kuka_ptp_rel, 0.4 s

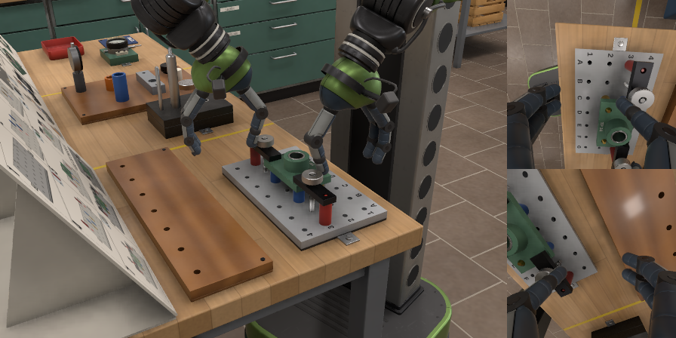R joints -27 16 74 38 -103 73, 461 45 85, 0 0 -100, 75 -66 0, 72, tips 0 -41 145, 12 48 147, -12 48 147. L joints 7 -21 113 21 -57 146, 389 226 83, 0 0 -100, 93 -36 0, 72, tips 0 41 145, 12 -48 147, -12 -48 147. Torso joints 816. Base. Camera 1001 628 468, -63 -61 -48, -68 73 -3

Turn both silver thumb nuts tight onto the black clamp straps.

R: PTP_REL {A1 -0.54, A2 -3.98, A3 5.27, A4 0.31, A5 -0.74, A6 1.29}
R: GRIP(80.0)
R: SET_thumb({thumb_x 0.0, thumb_y -6.4, thumb_z -0.1})
L: PTP_REL {A1 2.88, A2 3.17, A3 -2.39, A4 1.60, A5 -1.85, A6 -2.78}
L: GRIP(78.7)
L: SET_thumb({thumb_x 0.0, thumb_y 5.5, thumb_z 0.0})
